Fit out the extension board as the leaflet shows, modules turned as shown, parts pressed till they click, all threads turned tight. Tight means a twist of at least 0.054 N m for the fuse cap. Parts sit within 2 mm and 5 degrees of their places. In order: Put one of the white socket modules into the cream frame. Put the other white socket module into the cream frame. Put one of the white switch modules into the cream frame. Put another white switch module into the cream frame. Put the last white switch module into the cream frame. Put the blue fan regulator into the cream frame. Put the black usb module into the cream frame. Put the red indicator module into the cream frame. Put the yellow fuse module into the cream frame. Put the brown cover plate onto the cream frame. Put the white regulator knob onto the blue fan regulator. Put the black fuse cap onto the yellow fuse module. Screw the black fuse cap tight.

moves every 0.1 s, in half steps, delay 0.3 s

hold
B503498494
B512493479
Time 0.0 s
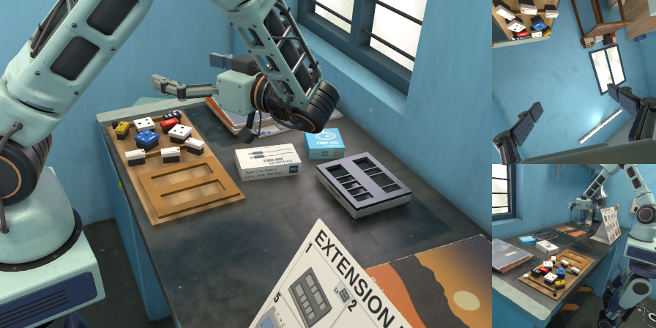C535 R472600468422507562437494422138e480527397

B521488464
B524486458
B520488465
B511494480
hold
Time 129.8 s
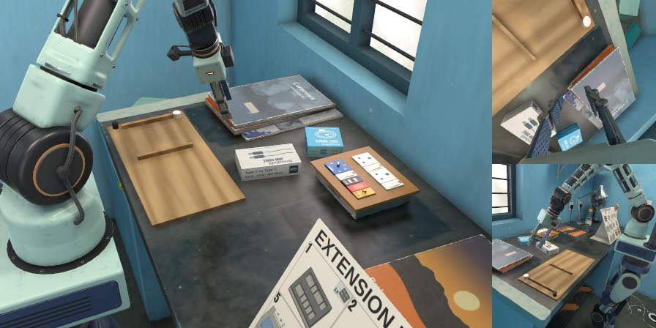C535 R482650532524592532484471594049e463531445

R420514555483472479500
R447526537487482487500
R470534521494488491500
R489534509
R496526502
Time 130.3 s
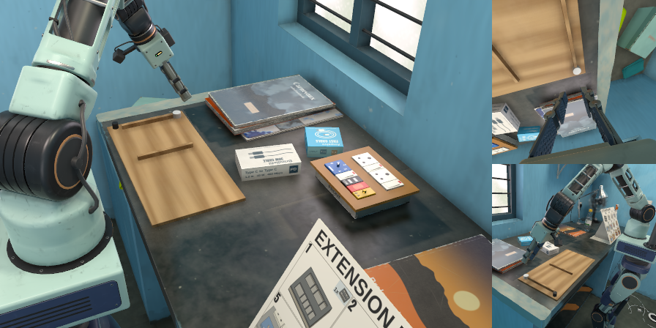C535 R457652549537589526451495587034e450542460

R499514502
hold
hold
R501500498
hold
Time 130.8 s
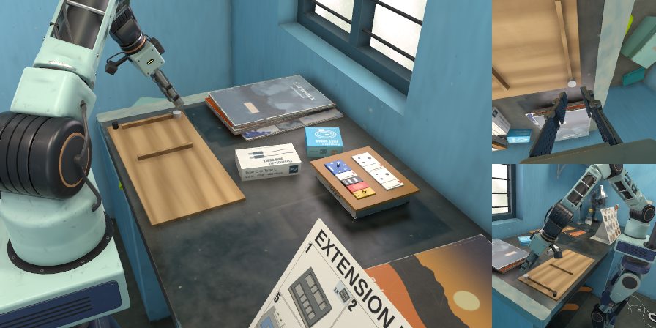C535 R453659552539589525447500585034e446548465

R502502501
R503504502
R504514501e508512506
R504524501
R503530499
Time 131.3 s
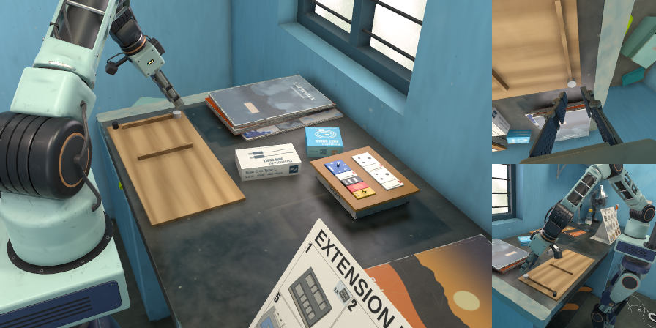C535 R453659552539589525447500585034e446548465

R502530501
R500526500
R500520500500500500478
R500508500
hold
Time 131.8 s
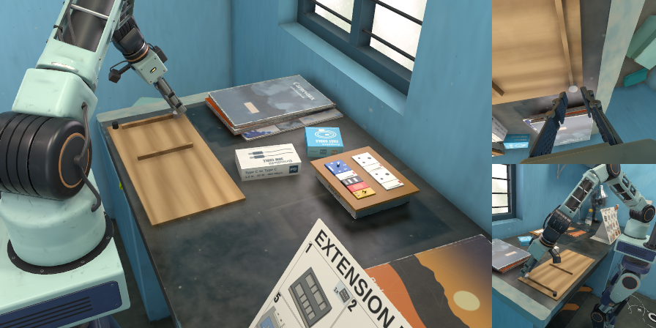C535 R454666552539589525447500585034e447553467

R498500499
hold
hold
hold
hold
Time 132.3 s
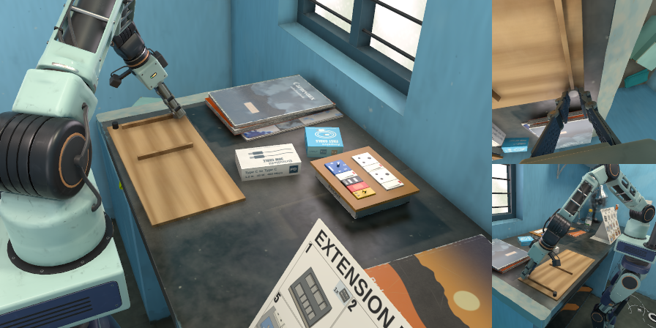C535 R454668552539589525447500585022e447553467

R500492500
R500478500
R500458500
R503442499
R513434492
R527436482498504499500
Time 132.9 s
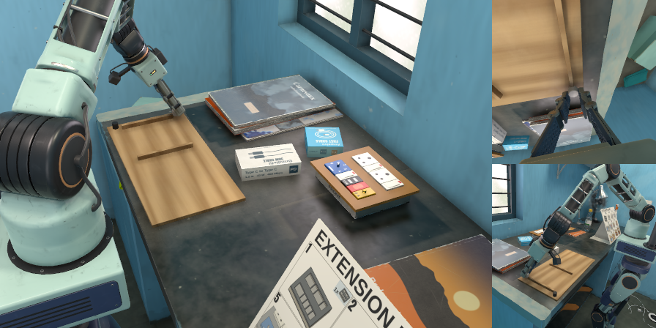C535 R454664552539588525447500584022e447552467

R548452464499510502500
R569470450499514502500
R593486432500516500500
R610494422498520499500
R620500414498522499500
